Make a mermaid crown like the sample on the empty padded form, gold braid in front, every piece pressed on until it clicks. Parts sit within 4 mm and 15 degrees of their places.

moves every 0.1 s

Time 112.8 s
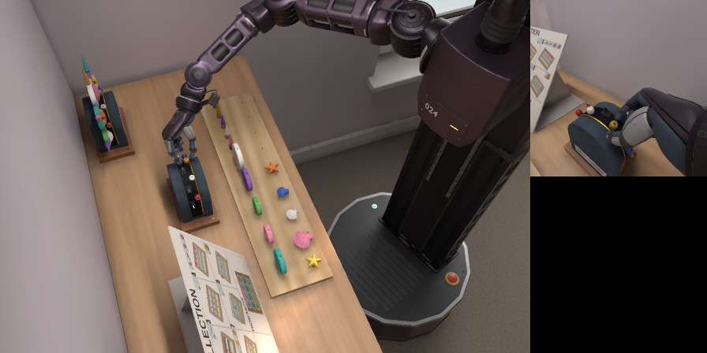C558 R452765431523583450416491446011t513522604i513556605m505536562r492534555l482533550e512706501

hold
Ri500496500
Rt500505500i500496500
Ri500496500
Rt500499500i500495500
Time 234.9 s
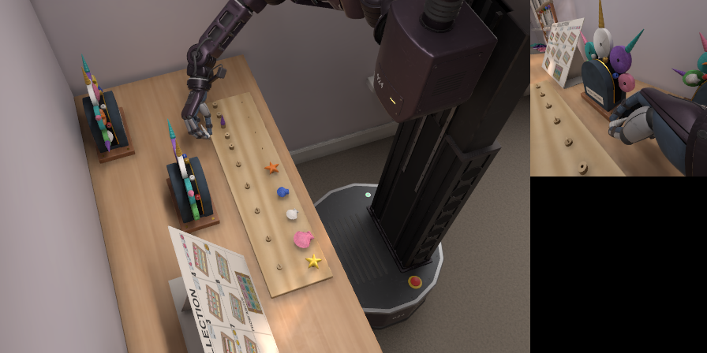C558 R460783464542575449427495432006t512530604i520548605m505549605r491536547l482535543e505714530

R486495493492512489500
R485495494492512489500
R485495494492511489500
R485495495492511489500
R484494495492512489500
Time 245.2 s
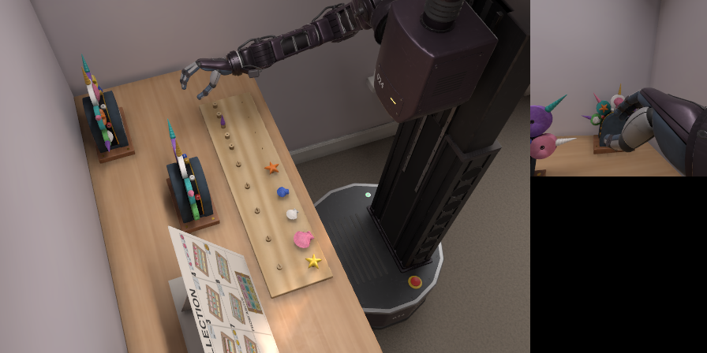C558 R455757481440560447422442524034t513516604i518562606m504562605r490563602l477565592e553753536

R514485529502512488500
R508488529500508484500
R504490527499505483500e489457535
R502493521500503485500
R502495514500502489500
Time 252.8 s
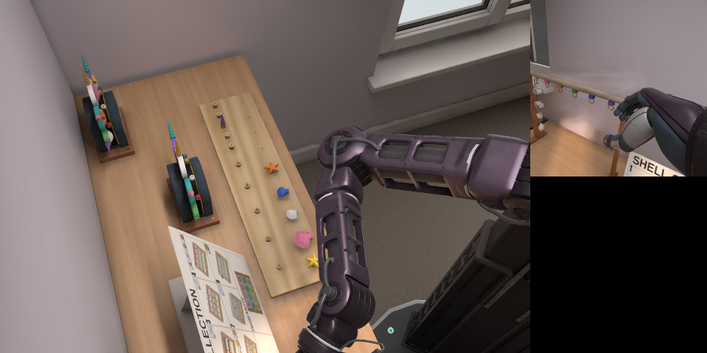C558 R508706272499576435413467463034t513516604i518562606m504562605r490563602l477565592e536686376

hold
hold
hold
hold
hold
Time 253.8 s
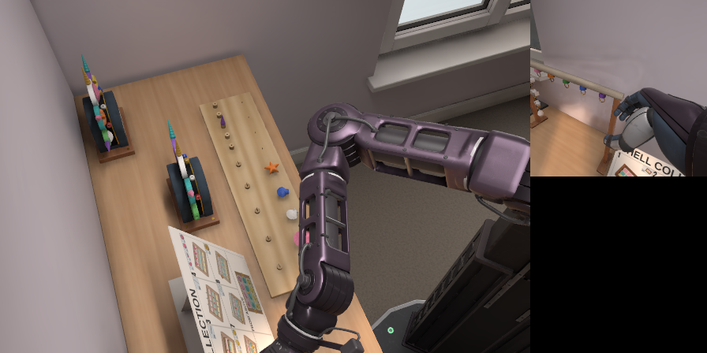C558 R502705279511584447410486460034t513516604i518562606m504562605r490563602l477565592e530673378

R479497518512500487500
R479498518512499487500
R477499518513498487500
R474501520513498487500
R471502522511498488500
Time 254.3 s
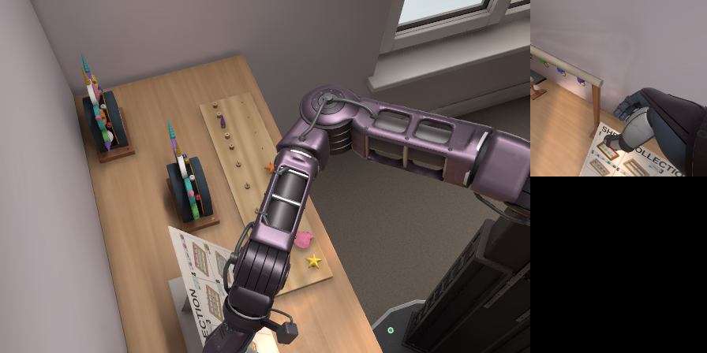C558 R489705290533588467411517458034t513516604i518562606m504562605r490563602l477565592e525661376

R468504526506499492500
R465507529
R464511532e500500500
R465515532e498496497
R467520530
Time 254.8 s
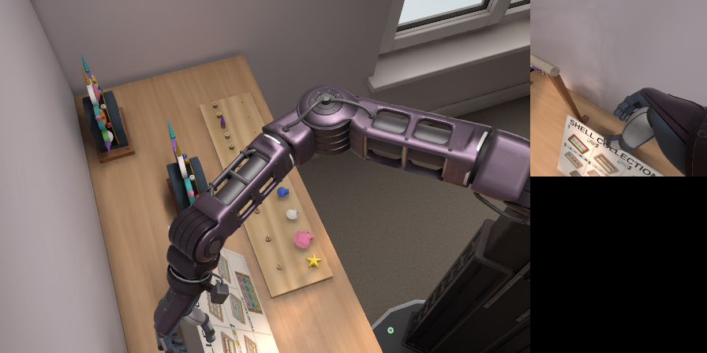C558 R470711306538587469412523458034t513516604i518562606m504562605r490563602l477565592e524659375

R471523528
R480522522
R490519515500499501500e492483487
R496517513e490475482
R496517513
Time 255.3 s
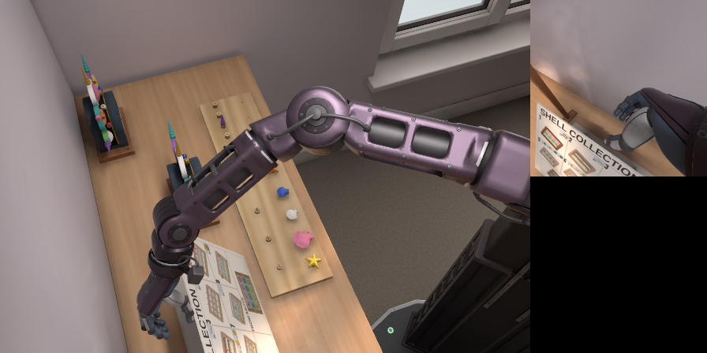C558 R462722317537588470413523457034t513516604i518562606m504562605r490563602l477565592e520651368

R500520511
R506524508500501500500
R508519506
R509511504
R507505501
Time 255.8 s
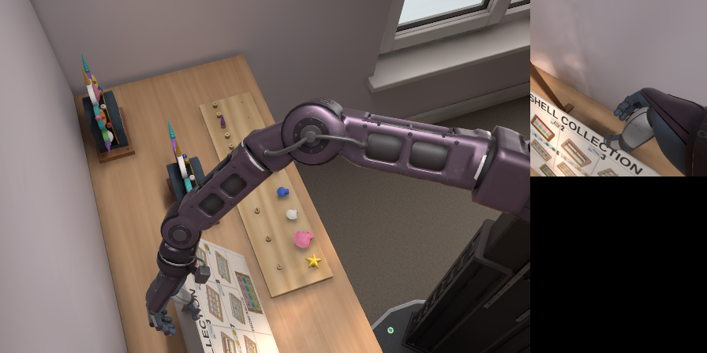C558 R463732320537588470412523458034t513516604i518562606m504562605r490563602l477565592e519650363

R505501500
hold
hold
hold
hold
R502495501500499501500
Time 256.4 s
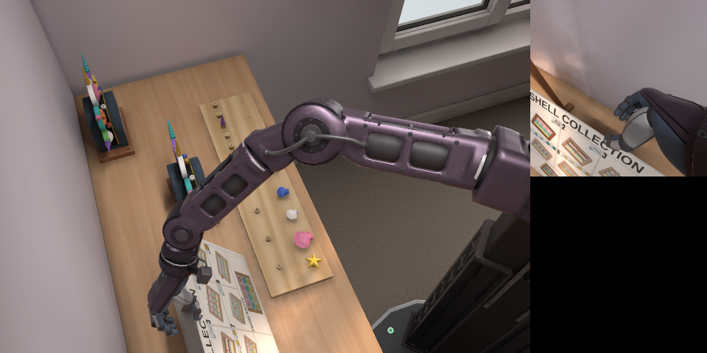C558 R464732320537588470412522458034t513516604i518562606m504562605r490563602l477565592e519650364

R502491502499498501500
R502487503498497501500
R501485505497497501500
R501485506497496501500
R503487508497496501500e510516518
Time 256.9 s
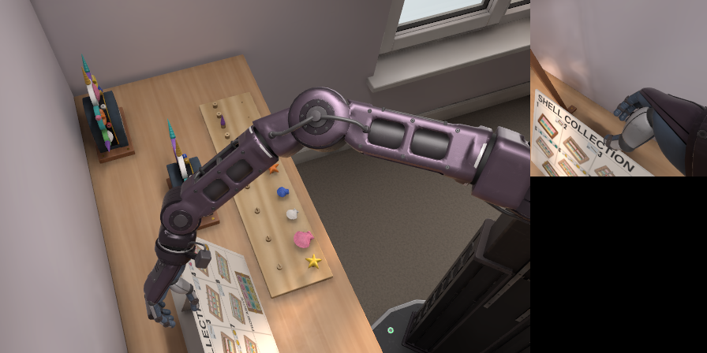C558 R463726323537587468415519451034t513516604i518562606m504562605r490563602l477565592e521653370

R503491508498497501500e512524518
R503496507499498501500e513529514
R503501505500499501500e511532507
R503506502501501500500e510534501
R503510498502502500500e508535495
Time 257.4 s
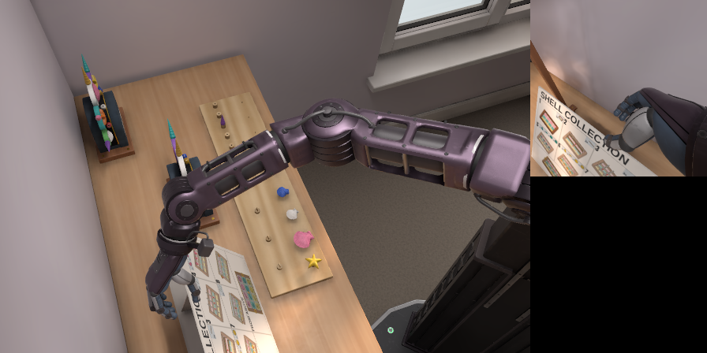C558 R464725326537587468415517450034t513516604i518562606m504562605r490563602l477565592e527669376

R502511494503503499500e507533489
R501511491503503499500e505530484
R501510489503503499500e503526482
R502508489503503499500e502520484
R502506491502503499500e501514487
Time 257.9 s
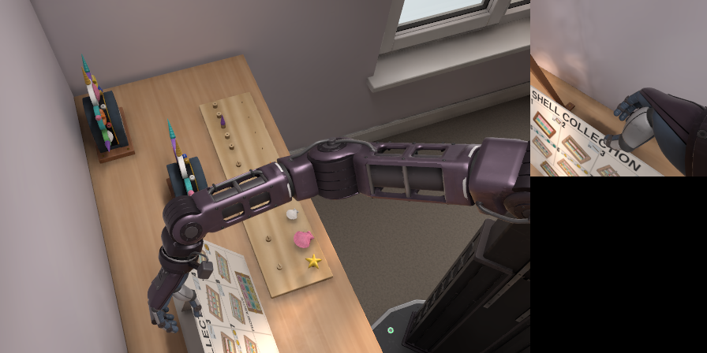C558 R464731321537588470413521456034t513516604i518562606m504562605r490563602l477565592e530683369

R501503494501502499500e500508490
hold
hold
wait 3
R502499500
hold
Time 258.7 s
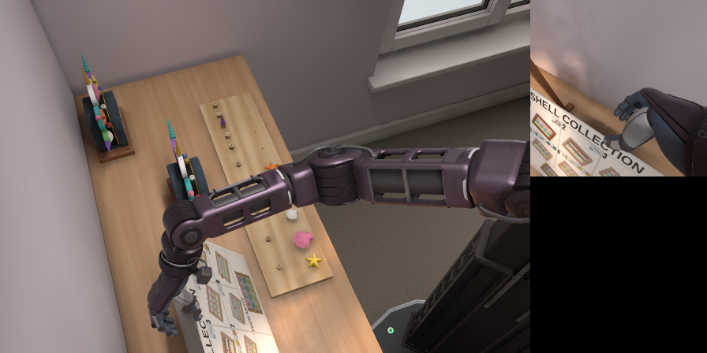C558 R464732320537588470412523457034t513516604i518562606m504562605r490563602l477565592e530685367

hold
R507506502
R512513505500500501500
R514517506
R513517504
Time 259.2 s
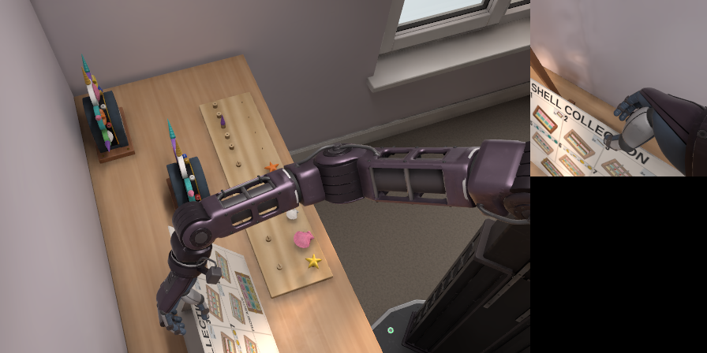C558 R467737322537588470412522457034t513516604i518562606m504562605r490563602l477565592e534689370

R510514502
R507511501
R505507501
R503504501
R502501500
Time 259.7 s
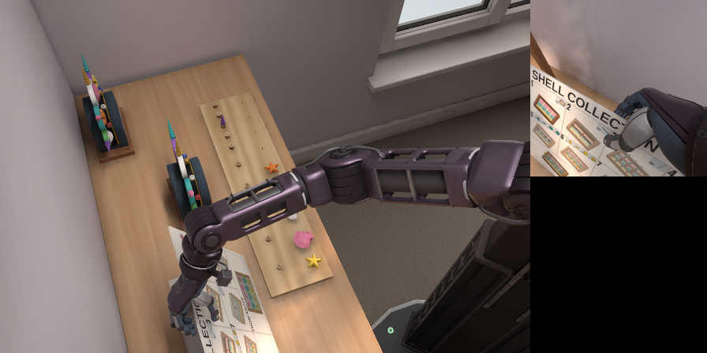C558 R470742323537588470412522457034t513516604i518562606m504562605r490563602l477565592e537692371

hold
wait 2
Rt500505500i500494500m500495500r500495500l500496500
hold
Rt500505500i500494500m500495500r500495500l500496500
Rt500504500i500494500m500495500r500495500l500495500
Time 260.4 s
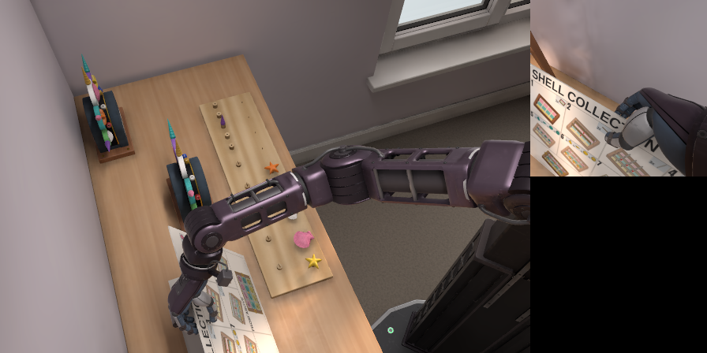C558 R471742323537588470412522457024t513520604i518557606m504558605r490558602l477561592e537692371

Rt500504500i500494500m500495500r500495500l500495500
Rt500504500i500494500m500495500r500495500l500495500
Rt500504500i500494500m500495500r500495500l500494500
Rt500504500i500494500m500495500r500495500l500494500
Rt500505500i500494500m500495500r500495500l500494500
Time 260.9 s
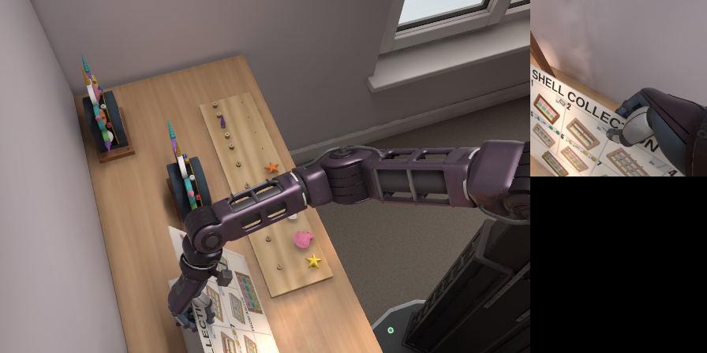C558 R471742323537588470412522457012t513525605i518549606m504551605r490552602l476553592e537692371

Rt500505500i500498500m500495500r500495500l501494500
Rt500505500i500499499m500495500r500495500l501494500
Rt500505500m500495500r500495500l500495500
R505498500500500502500t500505500r500496500
R511494503499500504500m500499500
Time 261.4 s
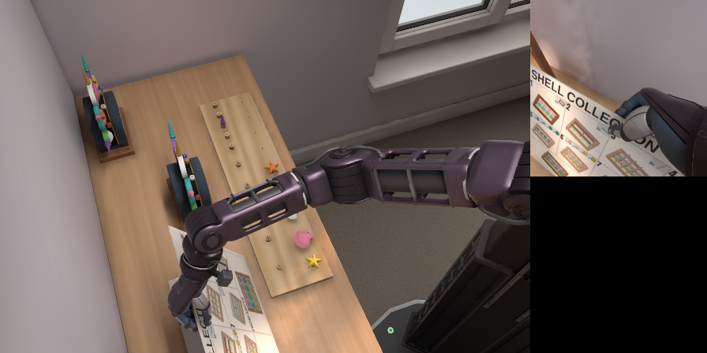C558 R471742323536588470412521457001t513532605i518547606m504544606r489543602l476544592e537692372

R521490506497500508500t502517493i499489496m500495497r500496500l500496500
R531486510495500512500t504532480i498480490m501489493
R538482513495500514500t507541468i498473484m501485490r501492496
R540480514494500515500t506539470i498474485r502491495
R535474512495499514500i497474485m498485491l501498499
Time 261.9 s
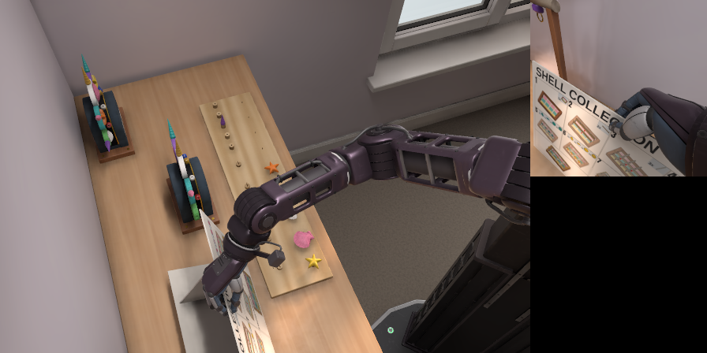C558 R486735329516591463410498457000t515536603i518546605m504543605r489540602l476541592e558698388

R526468508496499510500t505538471r502494497
R517469507498498504500i498472484r501496498
R510476510500496499500
R506483513501493497500i498472483m500488493r500499499
R507489514501489496500
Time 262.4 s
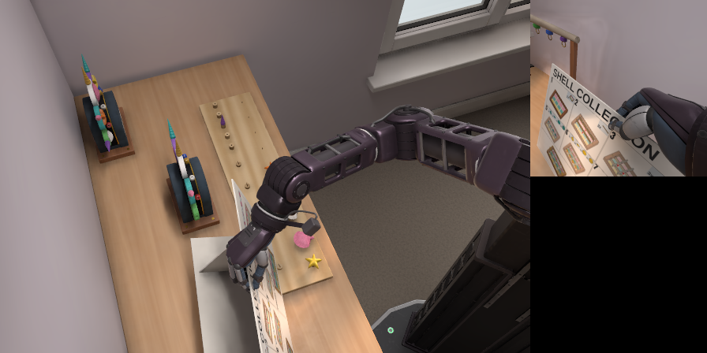C558 R494722334510591461412490453000t516537603i517547606m504542605r490537601l477539591e567694396

R503495509501486497500
R494501497500485499500
R487505487499487501500t503537472m500487492
R484508483499490502500
R487508485499493503500
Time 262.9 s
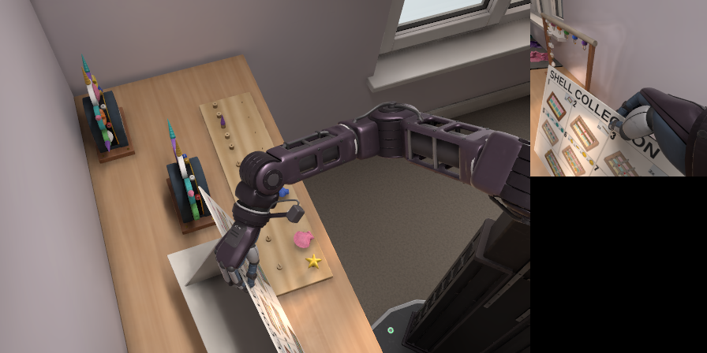C558 R491723334522591464427491433000t516537603i518547606m504542605r490538601l477539591e558691394

R493507491499496503500
R498504496
R501502498t502537472
R501500499
hold
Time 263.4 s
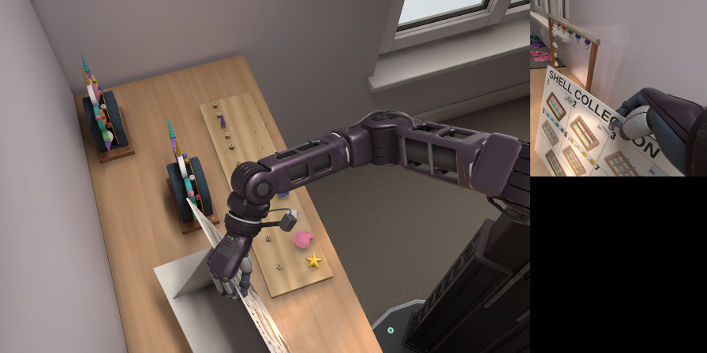C558 R489725331521591464429489430000t515537603i517547606m503542605r490538601l477539591e556693391

hold
hold
hold
hold
R501502498500497501500
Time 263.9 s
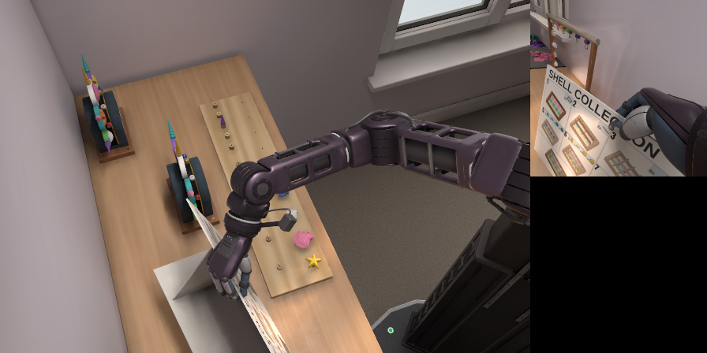C558 R489725331520591464429489430000t515537603i517547606m503542605r490538601l477539591e556693391

R501505498499494501500t501537472i498471483r501498500
R501506498498492501500
R501506498498492501500
R501506498499493501500
R501507498499493501500
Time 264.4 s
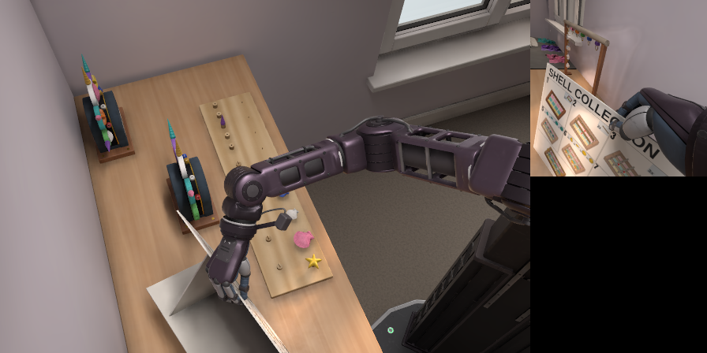C558 R489729331523591464438486423000t515537603i517547606m503542605r490538602l477539591e554694389

R500510497500496500500
R498513496501499499500
R493512492503500497500
R487510488505500495500t500537473i498471482
R480509483506500492500
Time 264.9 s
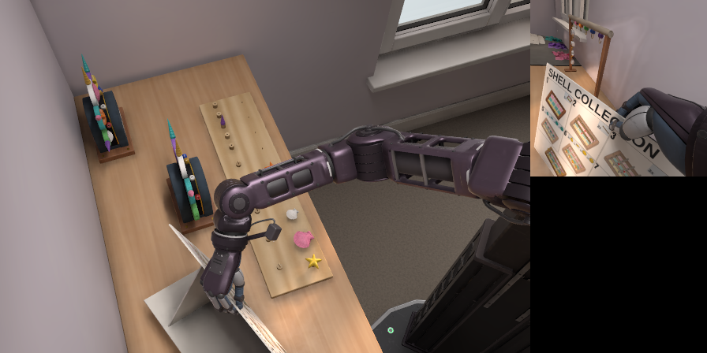C558 R487735329528590468442489420000t515537603i517547606m503542605r490538602l477539591e548694383

R476510479508500490500
R475512478509500490500
R477512480509500490500
R481511484508501492500
R485509488506501494500
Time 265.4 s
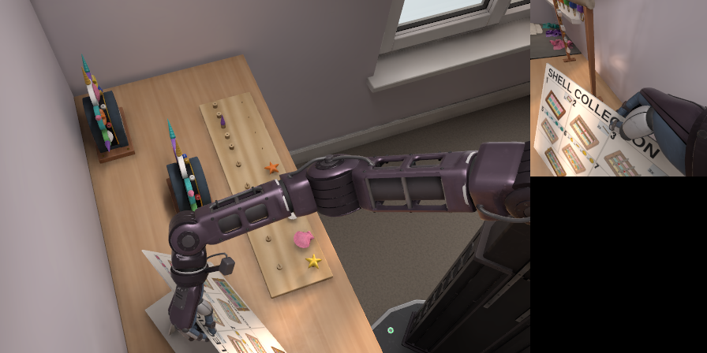C558 R473742318545587481442513420000t514537603i517547606m503542605r490538602l477539591e529687361

R491505492504500496500
R496503495
hold
hold
hold
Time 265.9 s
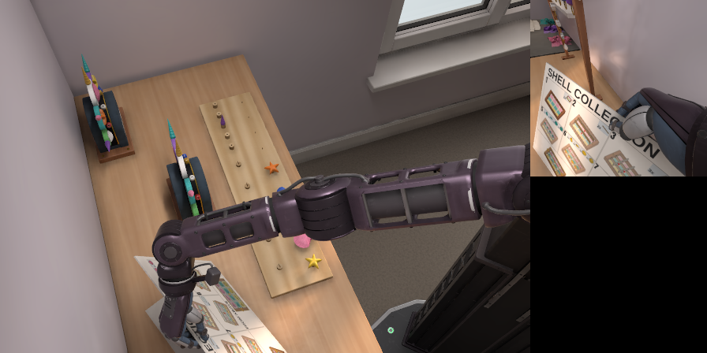C558 R471742316549586484442518420000t515536603i517546606m503542605r490538602l477539591e524683350

Rt498521489i499484493m501493496r500499499
Rt499500500i500499500m500499500r500500501
Rt500498500i500502500m500502500r500502500l500502500
Rt499497500i500505500m499505500r500505500l500504500
Rt498492500i500511500m500513500r500517501l499513501
R502501498500500500500t497481499i500517499m500517500r500523502l499522501
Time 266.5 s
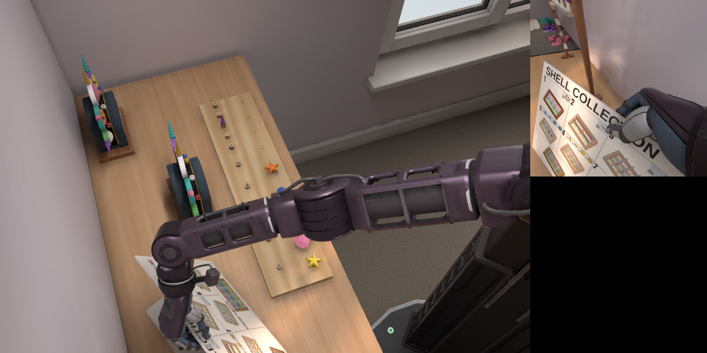C558 R470743316549586484442518420008t516529604i517551606m503547605r490544602l477544592e524683350

Rt496480499i500513500m500515500r500517500l499518501
Rt496484499i500507500m500510501l500510500
Rt499496500m500505500r500505499l501507499
Rt500503501
R502497499
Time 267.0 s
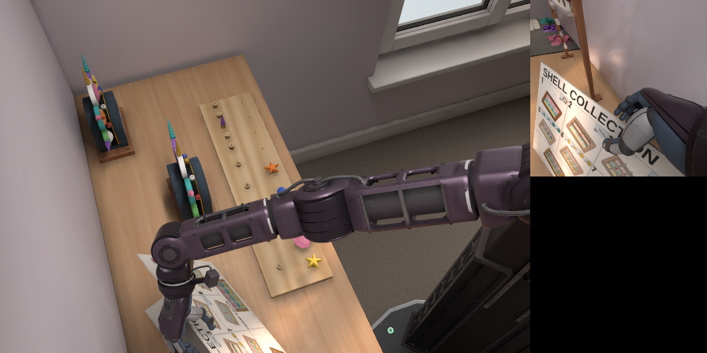C558 R470744316549586484442518420040t512511604i517564606m503563605r490563602l477564592e524683350

R500494498
R498489496
R495483494r499500500
R493478492
R491474491
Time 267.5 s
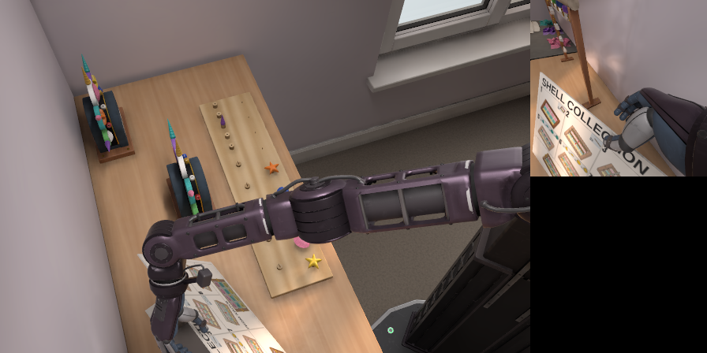C558 R468738314549586484442518420037t512515605i517564606m503563605r490564602l477566592e522679347

R494478492
R499488496
hold
hold
hold
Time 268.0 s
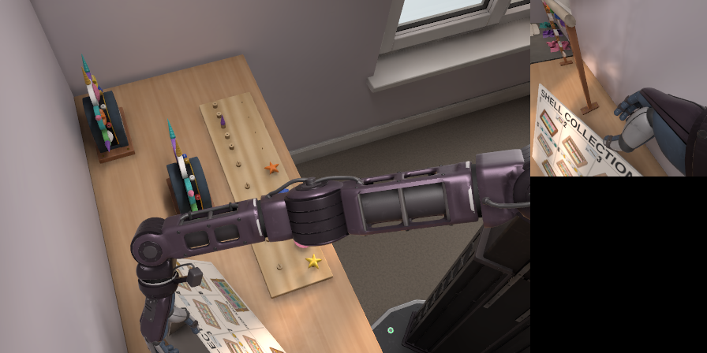C558 R465732312549586484442518420037t512515605i517564606m503563605r489564602l477566592e520675344

hold
hold
R503499499
R504499499
hold
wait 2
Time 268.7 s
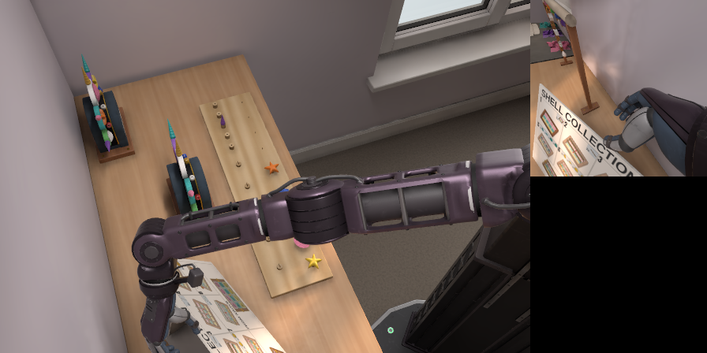C558 R465732312549586484442518420037t512515605i517564606m503563605r489564602l477566592e520676345

hold
Rt500498501i500504501m500502501r500499500
Rt500490501i501512501m501508501r501488495l501495500
Rt500481500i502518500m501517501r502475481l503479493
Rt500479498i502518499m502522500r502473465l505467475
Rt500484497i502514497m502518499r500484462l504474462
Rr500494476
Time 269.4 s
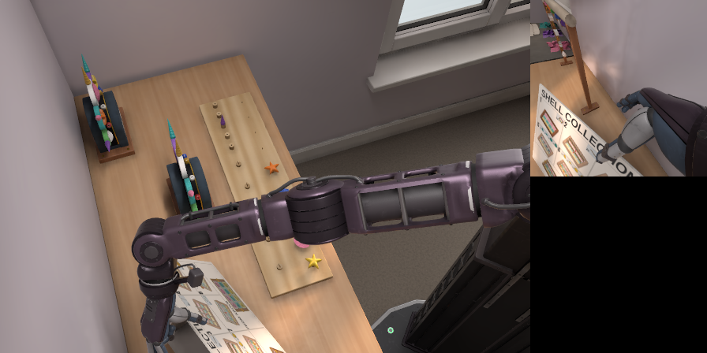C558 R465732312549586484442518420076t512495605i519584606m505583606r490536575l482537576e520676345

Rr501499491l500500484
Ri500501500r501500498l500501494
Rr501500498
Rr500500496
hold
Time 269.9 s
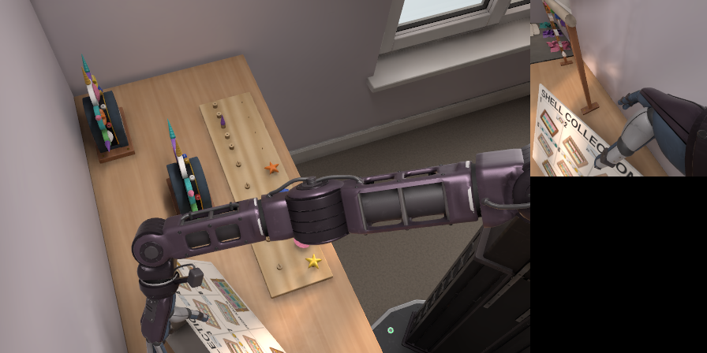C558 R465732312549586484442518420081t512490603i520589604m506589605r492534557l482533551e520676345

hold
hold
R502490500t500507502i500495501m500495500
R503481501t500518502i500485501m500488500e502497519
R509471505m500488500e504494539
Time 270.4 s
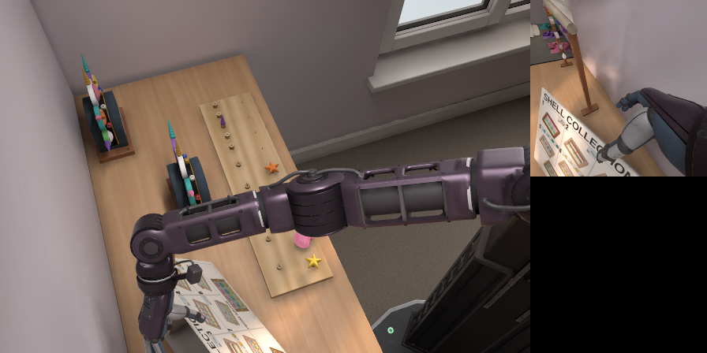C558 R465728312548586484442518420075t512496604i520582606m506584605r492534555l482533550e521676349

R515466507t500512500i500489500m500488500e505486547
R519472507t500510500i500489500m500488500e506480543
R519482506t500512500i500488500m500488500e505479534
R513491502t500513500i500488500m500488500e502487518
Ri500495500m500488500
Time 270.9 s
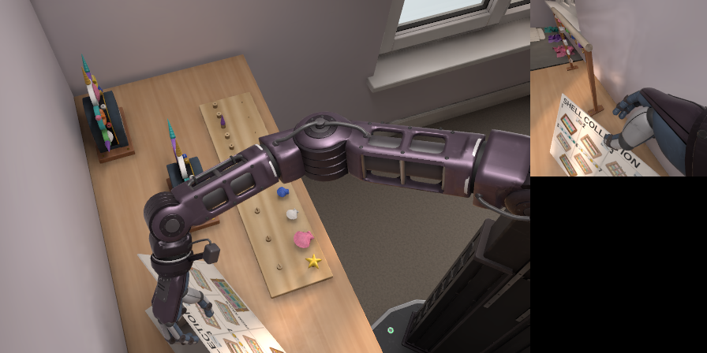C558 R472716315548586484442518420031t512518605i520561606m506563605r492534555l482533550e523667368

Rt500504500i500494500m500495500
Rt500500499i500498500m500498500
Rt501511497i499492498m499495498r500500499l500500499
Rt500501500i500498500m500499500r500501500
R502499501t501512497i499493498m500494498r500500499
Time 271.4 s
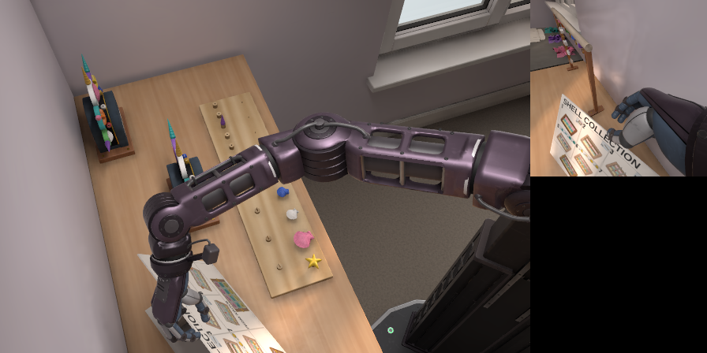C558 R472716314549586484442518420018t513525604i520555605m505556605r492534555l482533550e523667368

Rt502520492i499489497m500490496r500500498l501500498
Rt500496501i500502501m500501501r500500501l500500501
Rr500500501l500500501
R502500500i501508502
hold
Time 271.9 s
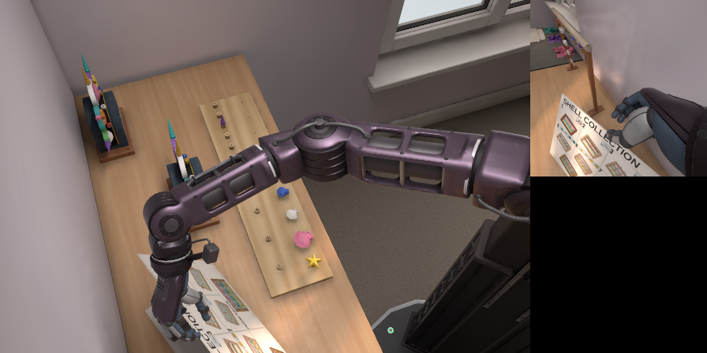C558 R472717315549586484442518420021t513523604i520556605m505557605r492534555l482533550e523667368

B499498496
B495493484
B490486468
B484480453
B480475441
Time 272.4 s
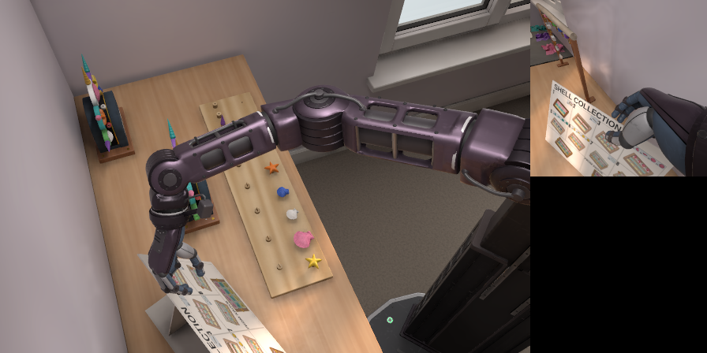C558 R467717340547586479434518427022t513522605i520557605m505557605r492534555l482533550e523667384

B478471434
B477470431
B478472434
R503498498 B481476441
B485481453
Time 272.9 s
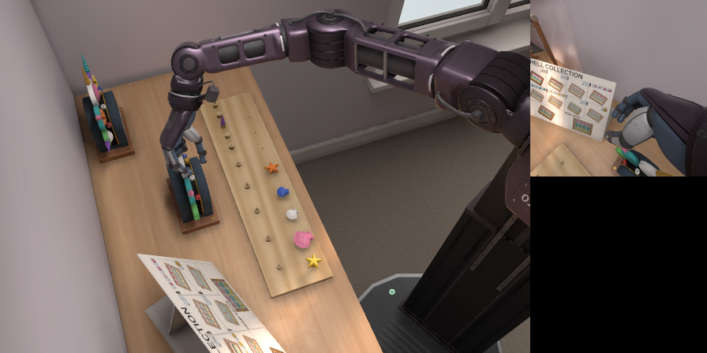C558 R465717394541586469420518443022t513522605i520557605m505557605r492534555l482533550e531667428

B490487469
B495494485
B498495490
B498489481
B496480464
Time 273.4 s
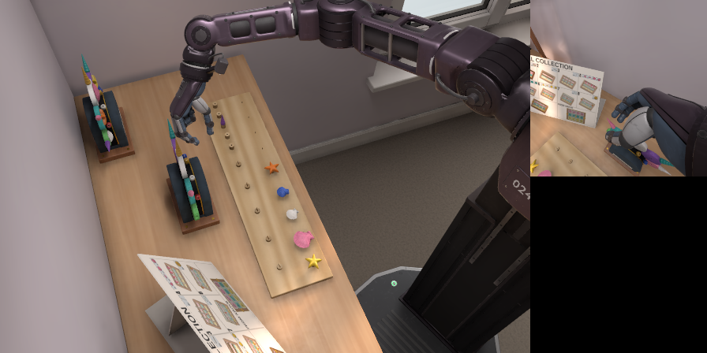C558 R468716415538586466414518452022t513522605i520557605m505557605r492534555l482533550e535667442

B493472449
B491467439
B490464434
B490463432
B491466438
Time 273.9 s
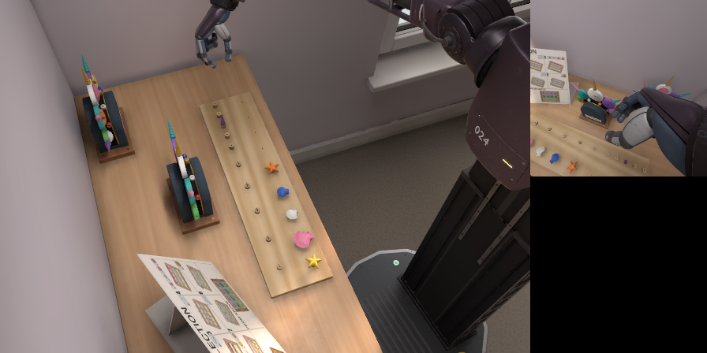C558 R476717471529586457405518473022t513522605i520557605m505557605r492534555l482533550e548667477

B492472447
B494479459
B497487474
hold
hold
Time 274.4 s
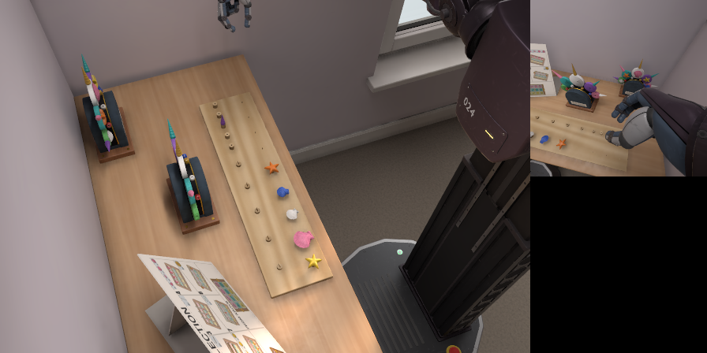C558 R485717494524586454403518483022t513522605i520557605m505557605r492534555l482533550e559667496

hold
hold
hold
hold
hold
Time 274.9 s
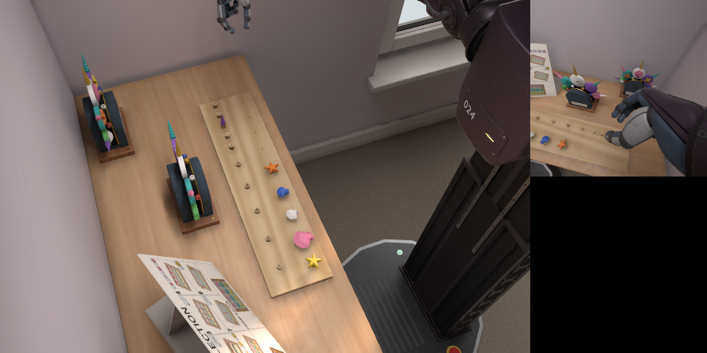C558 R484717493524586455403518483022t513522605i520557605m505557605r492534555l482533550e558667496

hold
hold
R501500498
R501502497500501498500
R501506496501502496500
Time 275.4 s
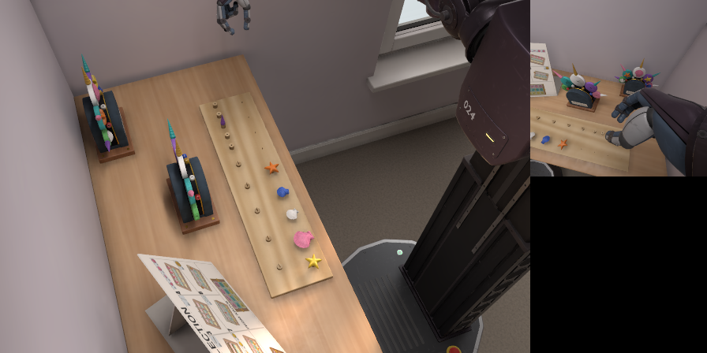C558 R484717492525585454403520484022t513522605i520557605m505557605r492534555l482533550e558668496

R501509494502504494500
R501512491503505492500
R501515489503506490500
R501518488505508488500
R501520488506510488500e492501496
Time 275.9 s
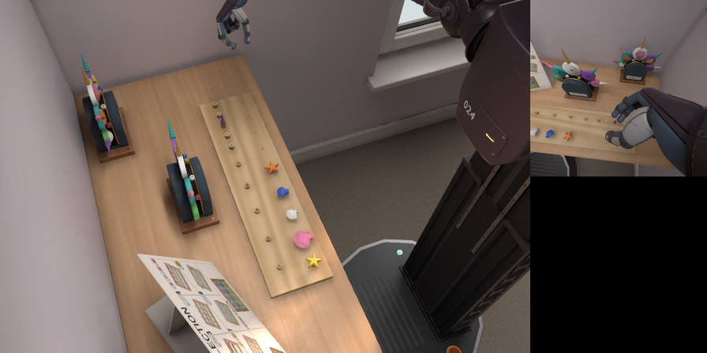C558 R485726488535583457407538497022t513522605i520557605m505557605r492534555l482533550e555669494

R501521487508511488500e491500496
R500522487509512488500e490502494
R499522487511513489500e488503493
R498521489512513491500e488501493
R497519490514514493500e488500493
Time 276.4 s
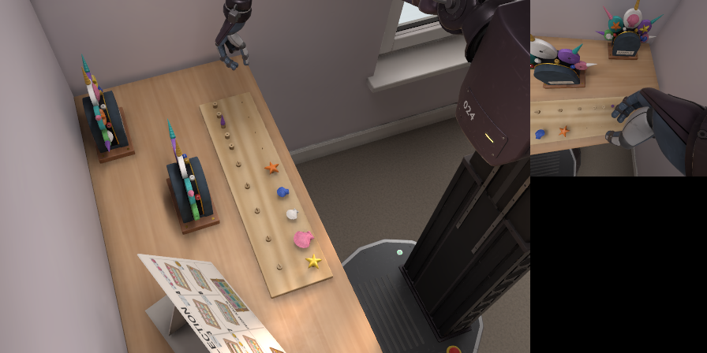C558 R484736483542582462418553523022t513522605i520557605m505557605r492534555l482533550e550669491

R496518491515515495500e488500492
R495516493515514497500e489498492
R494513495515514500500e489496493
R493510497515514503500e489495494
R493507499515513505500e490494494
